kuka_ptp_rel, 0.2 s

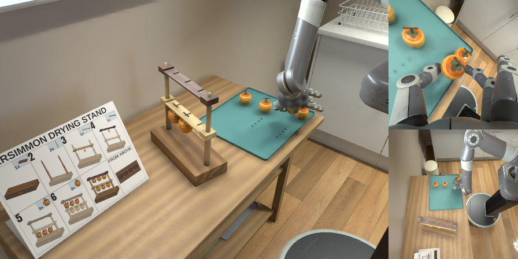R joints 15 70 26 124 90 -83 87, 471 -91 903, 25 -63 -73, -71 -63 31, 49, tips 0 -38 176, 30 105 172, 0 35 178, -30 101 174. Torso joints 976. Camera -125 995 1622, 61 -54 -58, -66 -75 1

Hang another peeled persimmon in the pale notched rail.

PTP_REL {A1 0.98, A2 -2.58, A3 0.64, A4 2.13, A5 -4.19, A6 0.42, A7 -4.33}
GRIP(35.0)
SET_ring({ring_x 0.0, ring_y -4.0, ring_z 1.9})
